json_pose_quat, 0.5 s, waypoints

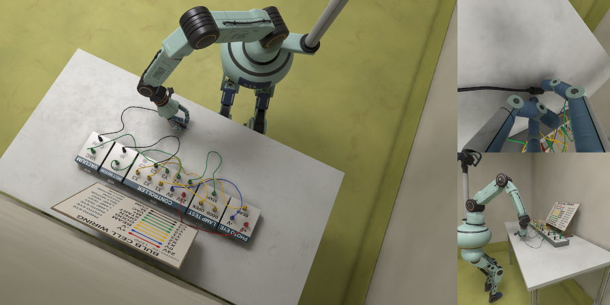R 291 -300 13, 24 51 -83, 38 73 56, 33, tips 0 28 103, 20 11 147, -20 12 147. Base. Camera 889 -210 1531, -31 8 -95, -9 99 11
{"arm": {"position": [0.291, -0.300, 0.013], "rotation": [0.058, 0.223, 0.929, 0.289], "gripper": 0.033, "thumb": [0.000, 0.028, 0.103], "index": [0.020, 0.011, 0.147], "middle": [-0.020, 0.012, 0.147]}, "base": [0.000, 0.000, 0.000]}

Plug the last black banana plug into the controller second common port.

{"arm": {"position": [0.291, -0.300, 0.010], "rotation": [0.059, 0.223, 0.930, 0.287], "gripper": 0.016, "thumb": [0.000, 0.028, 0.102], "index": [0.007, 0.004, 0.141], "middle": [-0.007, 0.004, 0.141]}}
